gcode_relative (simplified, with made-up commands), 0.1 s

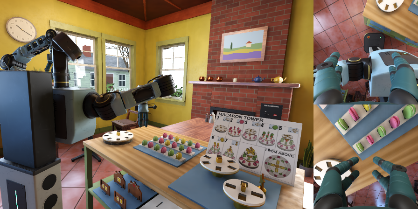R 439 -237 168, 0 0 -100, -83 -55 0, 30, tips 19 -23 131, 19 24 131, -19 24 131, -19 -24 131. L 179 182 453, 0 0 -100, 0 -100 0, 112, tips 19 66 131, 19 -66 131, -19 -66 131, -19 66 131. Base. Camera -514 -678 451, 93 34 -14, 35 -94 3

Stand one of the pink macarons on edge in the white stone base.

T1 G91 G1 X-1.3 Y-8.5 Z-14.9 A0.0 B0.1 C6.2 S30.5
